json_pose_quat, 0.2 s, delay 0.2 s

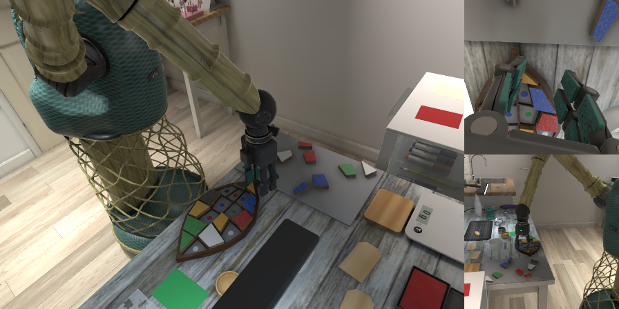R 674 -266 64, 0 -1 -100, 84 -54 0, 50. Camera 868 -811 668, -34 68 -65, 93 36 -10
{"arm": {"position": [0.674, -0.266, 0.064], "rotation": [0.003, 0.879, 0.478, -0.002], "gripper": 0.050}}

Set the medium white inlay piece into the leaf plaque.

{"arm": {"position": [0.687, -0.162, 0.064], "rotation": [0.000, 0.876, 0.481, 0.000]}}
